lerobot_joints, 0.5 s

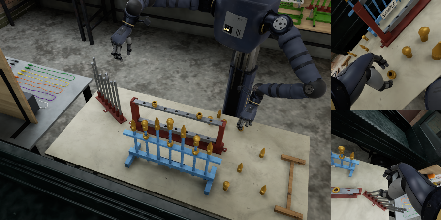R joints 97 46 -79 84 -110 77 -141, 661 -261 492, 0 0 -100, 100 0 0, 40, tips 15 20 125, 24 74 126, 6 74 125, -10 40 66, -21 39 59. L joints 45 57 -125 123 -20 -74 123, 268 240 49, 0 -1 -100, -99 -13 0, 44, tips 15 -17 124, 23 -77 126, 7 -76 126, -10 -41 66, -21 -39 60. Torso joints 850. Base. Camera 1343 652 1252, -51 -48 -71, -68 73 -1
{"right_j1.pos": 96.5, "right_j2.pos": 45.8, "right_j3.pos": -79.3, "right_j4.pos": 84.0, "right_j5.pos": -109.9, "right_j6.pos": 76.5, "right_j7.pos": -141.5, "right_grip.pos": 41, "right_thumb_x.pos": 15.1, "right_thumb_y.pos": 19.7, "right_thumb_z.pos": 124.5, "right_index_x.pos": 23.6, "right_index_y.pos": 74.4, "right_index_z.pos": 125.5, "right_middle_x.pos": 6.0, "right_middle_y.pos": 74.5, "right_middle_z.pos": 125.4, "right_ring_x.pos": -10.1, "right_ring_y.pos": 39.8, "right_ring_z.pos": 65.7, "right_little_x.pos": -21.0, "right_little_y.pos": 38.9, "right_little_z.pos": 59.3, "left_j1.pos": 44.8, "left_j2.pos": 56.9, "left_j3.pos": -124.6, "left_j4.pos": 123.3, "left_j5.pos": -20.3, "left_j6.pos": -73.9, "left_j7.pos": 122.9, "left_grip.pos": 46, "left_thumb_x.pos": 14.6, "left_thumb_y.pos": -17.4, "left_thumb_z.pos": 124.1, "left_index_x.pos": 23.3, "left_index_y.pos": -76.5, "left_index_z.pos": 125.6, "left_middle_x.pos": 6.6, "left_middle_y.pos": -75.9, "left_middle_z.pos": 125.7, "left_ring_x.pos": -9.6, "left_ring_y.pos": -40.7, "left_ring_z.pos": 66.3, "left_little_x.pos": -21.3, "left_little_y.pos": -39.1, "left_little_z.pos": 59.7, "t1.pos": 850.3, "forward.pos": 0.0, "left.pos": 0.0, "turn_left.pos": 0.0}

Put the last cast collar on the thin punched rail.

{"right_j1.pos": 96.5, "right_j2.pos": 45.9, "right_j3.pos": -79.3, "right_j4.pos": 84.0, "right_j5.pos": -109.9, "right_j6.pos": 76.5, "right_j7.pos": -141.5, "right_grip.pos": 42, "right_thumb_x.pos": 15.3, "right_thumb_y.pos": 19.3, "right_thumb_z.pos": 124.6, "right_index_x.pos": 23.6, "right_index_y.pos": 74.1, "right_index_z.pos": 125.6, "right_middle_x.pos": 5.9, "right_middle_y.pos": 74.7, "right_middle_z.pos": 125.4, "right_ring_x.pos": -10.2, "right_ring_y.pos": 39.9, "right_ring_z.pos": 66.1, "right_little_x.pos": -20.6, "right_little_y.pos": 38.9, "right_little_z.pos": 59.2, "left_j1.pos": 42.6, "left_j2.pos": 54.3, "left_j3.pos": -123.5, "left_j4.pos": 118.4, "left_j5.pos": -20.7, "left_j6.pos": -72.3, "left_j7.pos": 124.4, "left_grip.pos": 46, "left_thumb_x.pos": 14.8, "left_thumb_y.pos": -17.2, "left_thumb_z.pos": 124.2, "left_index_x.pos": 23.2, "left_index_y.pos": -76.6, "left_index_z.pos": 125.6, "left_middle_x.pos": 6.6, "left_middle_y.pos": -76.0, "left_middle_z.pos": 125.6, "left_ring_x.pos": -9.5, "left_ring_y.pos": -40.7, "left_ring_z.pos": 66.3, "left_little_x.pos": -21.3, "left_little_y.pos": -39.4, "left_little_z.pos": 59.2, "t1.pos": 850.3, "forward.pos": 0.0, "left.pos": 0.0, "turn_left.pos": 0.0}
